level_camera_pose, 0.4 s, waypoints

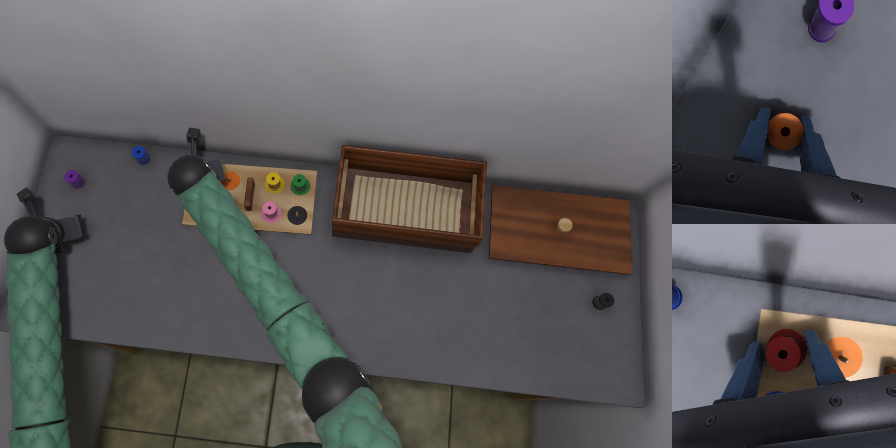R -300 1256 516, -11 91 41, 96 0 27, 44. L -591 1266 393, -9 91 40, 98 0 22, 29. Camera 1288, 1 95 30, 100 -1 0
R425814379489591541596500527044 L352817348491591540598500522029

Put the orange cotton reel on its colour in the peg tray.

R427800376489591540596500527044 L352812348491591540598500522026
